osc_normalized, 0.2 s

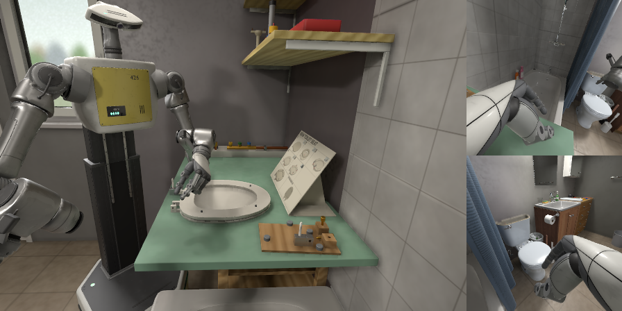R 656 -525 901, 56 -15 -82, -26 -96 0, 19, tips 15 26 134, 17 76 135, 7 47 80, -11 44 72. L 523 -28 945, -11 -70 -71, -99 15 0, 16, tips 15 -28 135, 16 -73 136, 7 -47 80, -11 -43 72. Base. Camera 1102 -408 1281, -65 70 -30, 73 69 2

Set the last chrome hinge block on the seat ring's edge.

[0.000, 0.000, 0.000, 0.000, 0.000, 0.000, 0.64, 0.000, 0.000, 0.000, 0.000, 0.000, 0.000, 0.000, 0.000, 0.000, 0.000, 0.000, 0.000, 0.000, 0.000, 0.000, 0.000, 0.000, 0.000, 0.70, 0.000, 0.000, 0.000, 0.000, 0.000, 0.000, 0.000, 0.000, 0.000, 0.000, 0.000, 0.000, -0.005, -0.016, 0.085]
